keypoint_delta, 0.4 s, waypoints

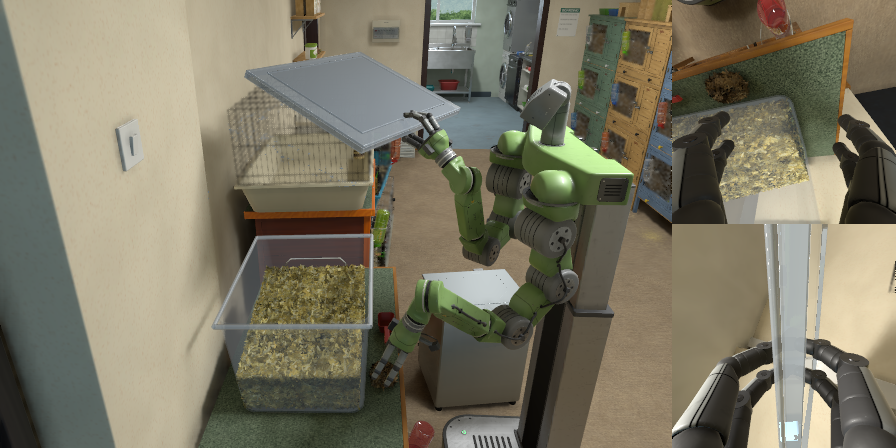R 212 341 1522, -61 -64 47, -51 77 39, 8, tips 18 -5 145, 18 19 144, -18 19 144, -18 -5 145. L 133 918 1124, -36 92 16, -35 2 -94, 122, tips 18 69 147, 18 -69 147, -18 -68 147, -18 69 147. Camera 1856, 0 41 91, 100 1 0

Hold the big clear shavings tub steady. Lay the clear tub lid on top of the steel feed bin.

R554422576553503547569490548t500531476i500462481m500462481r500542459 L504495508511500480494505495t500500500i500500500m500500500r500499500
